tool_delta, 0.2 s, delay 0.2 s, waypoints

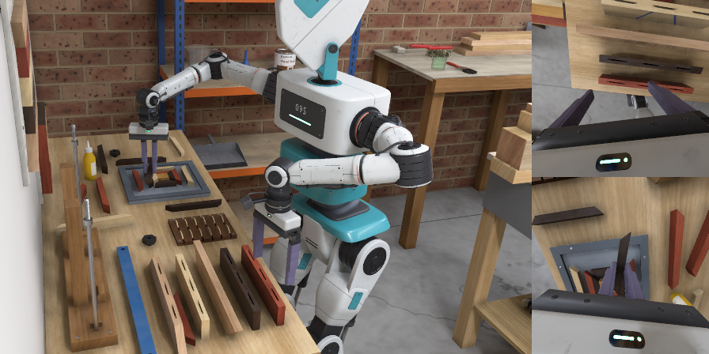R -357 856 1874, 0 100 0, -100 0 -7, 18. L 66 819 1246, 0 100 0, -57 0 82, 128. Base. Camera 957, 2 42 91, 100 -6 0

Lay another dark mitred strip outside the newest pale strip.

R368495504499500603482 L500500500 B500500500
